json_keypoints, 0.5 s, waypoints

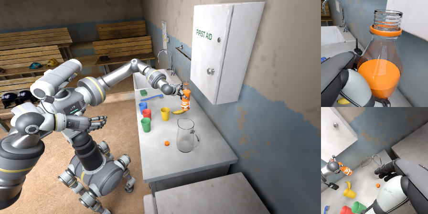R 471 -33 460, -39 85 -35, 91 29 -31, 81, tips 13 -10 103, 18 89 104, 3 90 105, -11 90 102, -24 88 86. L 599 587 258, 59 40 -70, 56 -83 0, 48, tips 12 -6 105, 17 -67 105, 3 -67 105, -11 -63 102, -23 -73 92. Camera 993 -264 820, -49 66 -57, 83 56 -7
{"right": {"points": [517.7, -135.4, 502.4, 425.6, -47.4, 475.9, 516.9, -18.6, 445.1], "thumb": [12.5, -10.4, 103.3], "index": [17.7, 89.0, 104.3], "middle": [3.3, 89.6, 105.3], "ring": [-10.5, 89.9, 102.2], "little": [-23.7, 87.8, 85.8]}, "left": {"points": [527.9, 538.4, 341.4, 618.4, 558.6, 257.9, 580.1, 615.1, 257.9], "thumb": [12.0, -6.4, 104.7], "index": [16.9, -67.2, 105.4], "middle": [2.9, -67.4, 105.0], "ring": [-11.1, -63.5, 102.0], "little": [-23.3, -73.3, 92.1]}}

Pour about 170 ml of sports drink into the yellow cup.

{"right": {"points": [521.3, -131.7, 500.5, 428.7, -44.5, 473.4, 519.9, -15.2, 442.7]}, "left": {"points": [525.5, 540.7, 341.3, 611.4, 565.3, 256.8, 582.1, 610.2, 257.1], "thumb": [13.6, -28.3, 102.5], "index": [16.9, -54.0, 103.3], "middle": [3.4, -60.4, 103.2], "ring": [-10.6, -59.7, 101.4], "little": [-23.2, -73.0, 92.2]}}
